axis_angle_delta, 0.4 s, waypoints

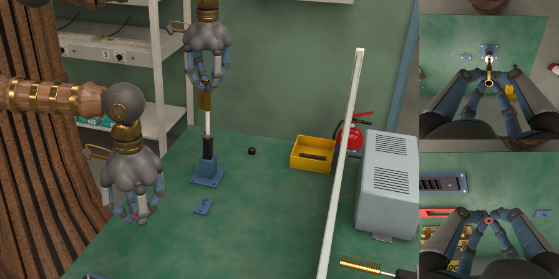R 713 -85 909, 0 0 -100, 35 94 0, 14, tips 0 -17 177, 17 0 178, 0 17 178, -17 0 178. L 572 286 1079, -1 -1 -100, -95 33 0, 12, tips 0 16 178, 16 0 179, 0 -16 178, -16 0 179. Camera 1369 -505 1550, -61 61 -50, 71 70 -1

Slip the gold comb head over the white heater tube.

right position: 0.0 0.0 0.0; rotation: -0.99 -0.13 0.01 0.1; gripper: 0.0; thumb: -0.2 1.8 -1.1; index: -2.6 0.1 -1.7; middle: -0.1 -2.3 -1.4; ring: 2.8 -0.3 -1.9
left position: 0.0 0.0 -4.2; rotation: -0.51 -0.36 0.78 0.6; gripper: 0.0; thumb: 0.0 -1.7 -1.1; index: -2.9 0.0 -2.0; middle: 0.0 2.7 -1.8; ring: 2.7 0.0 -1.8
